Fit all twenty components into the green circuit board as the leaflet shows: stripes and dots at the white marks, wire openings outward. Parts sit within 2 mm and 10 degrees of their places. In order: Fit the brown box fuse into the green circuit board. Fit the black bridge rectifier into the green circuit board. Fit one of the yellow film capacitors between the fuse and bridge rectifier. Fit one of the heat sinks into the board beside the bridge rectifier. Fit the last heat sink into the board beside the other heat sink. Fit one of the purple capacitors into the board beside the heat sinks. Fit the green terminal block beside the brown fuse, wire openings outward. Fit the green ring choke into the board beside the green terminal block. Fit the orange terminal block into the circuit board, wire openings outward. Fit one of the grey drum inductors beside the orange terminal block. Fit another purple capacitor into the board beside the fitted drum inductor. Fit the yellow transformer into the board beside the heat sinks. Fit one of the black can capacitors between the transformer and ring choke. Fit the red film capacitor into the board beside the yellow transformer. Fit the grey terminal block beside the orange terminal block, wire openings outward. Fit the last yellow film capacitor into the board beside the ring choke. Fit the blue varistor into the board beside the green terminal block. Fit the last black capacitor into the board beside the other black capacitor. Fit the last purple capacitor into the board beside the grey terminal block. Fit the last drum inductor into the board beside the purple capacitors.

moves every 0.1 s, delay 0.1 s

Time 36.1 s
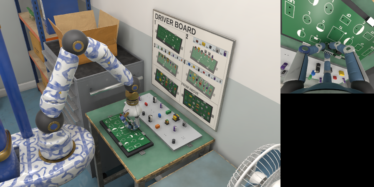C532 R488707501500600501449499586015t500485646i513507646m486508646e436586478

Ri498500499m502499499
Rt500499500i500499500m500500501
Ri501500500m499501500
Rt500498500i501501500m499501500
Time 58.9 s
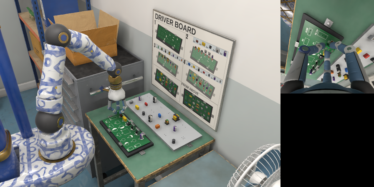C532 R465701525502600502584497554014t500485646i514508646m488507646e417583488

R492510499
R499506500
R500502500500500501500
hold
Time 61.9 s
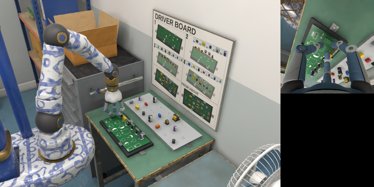C532 R465701523501600502579498561025t500480646i517510646m482510647e418583486

R557499493500464499500e530514513
R559500492500461499500
R559500492500459499500
R558500493500459499500
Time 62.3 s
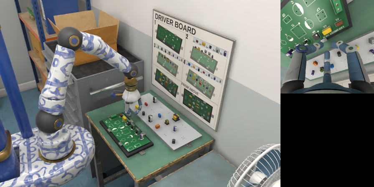C532 R489700520500600502539499592025t500480646i517510646m482510647e430588490

R558501493500460499500
R558500493500461498500
R557500493501464498500
R552500494501469499500
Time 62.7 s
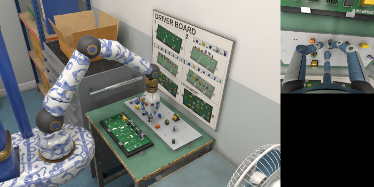C532 R514700516500600500480500598025t500480646i517510646m482510647e448597490

R542504495500477499500
R527510498500486498500
R514511500501493498500
hold
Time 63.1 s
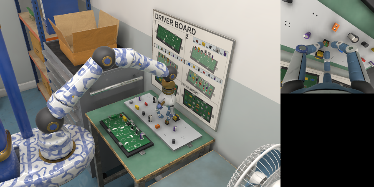C532 R532701514500600500448500585025t500480646i517510646m482510647e461608489

hold
hold
hold
R500504500499500500500
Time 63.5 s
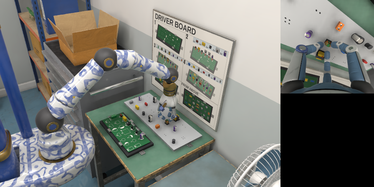C532 R533703514501600501446500584025t500480646i517510646m482510647e462608488

R499507500
R499509500
R499509500
R500509500
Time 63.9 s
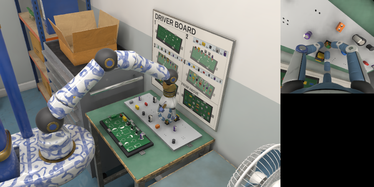C532 R533705514501600500446500584025t500480646i517510646m482510647e462609489

R500508500
hold
R500501500
hold
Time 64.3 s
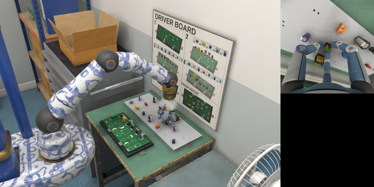C532 R533709514501600500446500584025t500480646i517510646m482510647e463611489

Rt500504500i496498500m506497499
hold
Rt500504500i496498500
Rt500504500i496498500m504498500
Rt500504500i496498500m504498500
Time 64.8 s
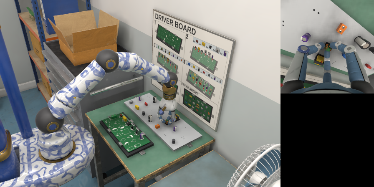C532 R533709514501600500446500584016t500484646i514508646m487507646e463611489

Rt500504500i500499500m500501500
Rt500502499i497498498m504498498
Rt500502498i495498497m505497497
R500497500t500502499i493497498m507496497
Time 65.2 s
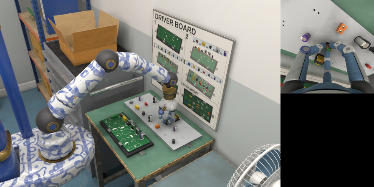C532 R533709514501600500446500584013t500487647i513507647m487507647e463611489

R500493500i494498498e497498502
R496486500e493492501
R489477500m506498498e487484498
R477474499e479476496
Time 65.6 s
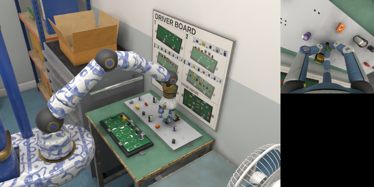C532 R532706514501600500446500584011t500487646i512506647m488506647e462609490

R463478499i494499498
R454485500500500501500
R449492500
R447498500
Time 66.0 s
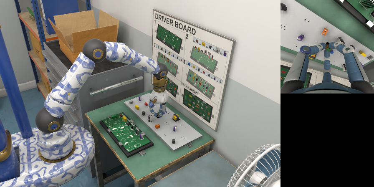C532 R518697514502600501446500584011t500487646i512507647m488506647e450597487

R446500500
R447500499
R447500499
R447500500
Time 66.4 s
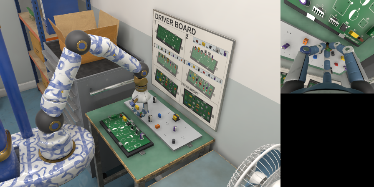C532 R496696514502600501446500584011t500487646i512507647m488506647e436587483

R447501500
R452507500
R462515500
R476518500
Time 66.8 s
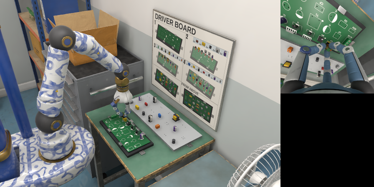C532 R474698514501600501446500584011t500487646i512507647m488506647e424582478

R489515499
R496509500
R500504500
hold
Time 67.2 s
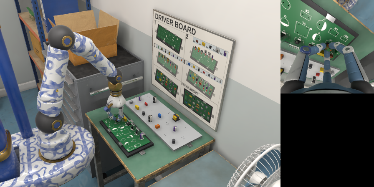C532 R467704515501600501446500584011t500487646i512507647m488506647e424582479

hold
hold
R500501500500498501500
R501502500500497501500
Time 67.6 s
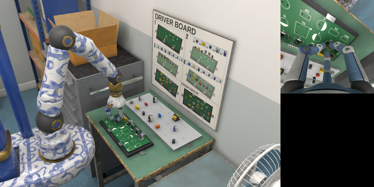C532 R468704514500600501446499584011t500487646i512507647m488506647e424582479

R501503500500498500500
R500503500
R500504500
R500504500t500501499i494499497m507499497
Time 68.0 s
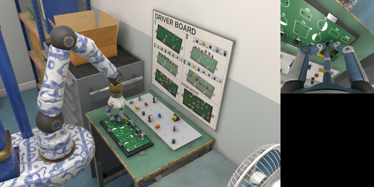C532 R468705514500600501444499583011t500487646i512507647m488506647e425583480

hold
hold
R500500499
Rt500501500
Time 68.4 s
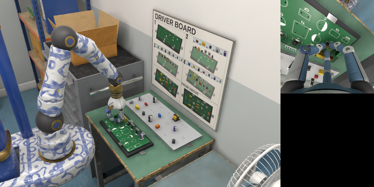C532 R468706515500600501444499583011t500487646i512507647m488507647e426583480

hold
R500500500
Ri497500499m503499499
Rt500500499i499500500m501500500
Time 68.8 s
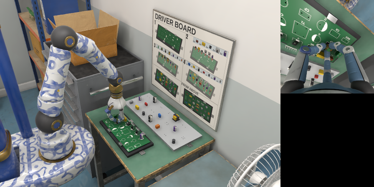C532 R468706514500600501444499583011t500487646i512507647m488507647e426583480

Rt500499500i501500500m499501500
Rt500498500i501501500m499501500
Rt500497500i502501499m498501499
Ri502502500m498501500
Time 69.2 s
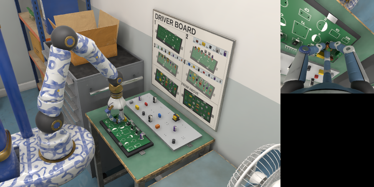C532 R468707514500600501444499583014t500486646i514507647m487507647e426583480

Rm498501500
Rt500499500i501501500m498501500
R500495500
R500486500t500499501
R510481499500493500500t500496501i503502500m497502500
